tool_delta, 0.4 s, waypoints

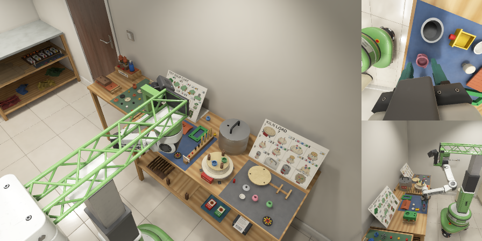R -203 1455 1224, 0 100 0, 26 0 97, 48. Base. Camera 2305, -3 71 71, 100 4 0

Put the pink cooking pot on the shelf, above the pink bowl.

R500502528 B500500500
